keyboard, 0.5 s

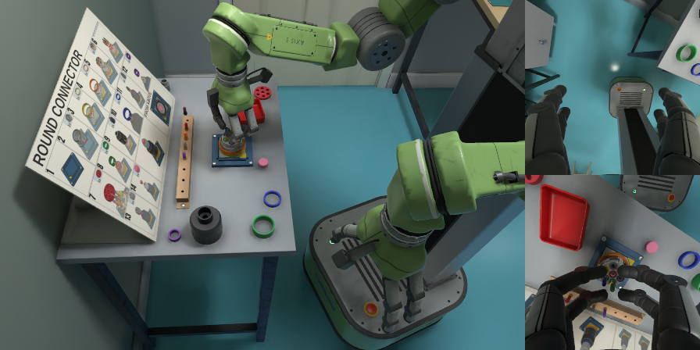R -39 677 610, 0 100 0, 54 0 -84, 13, tips 18 -14 131, 18 14 131, -18 15 131, -18 -14 130. L 185 573 235, 0 100 0, -40 0 92, 126, tips 18 74 147, 18 -74 147, -18 -74 147, -18 74 147. Base. Camera 749, 3 81 58, 100 -4 0

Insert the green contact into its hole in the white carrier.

R> a1 r13 s1
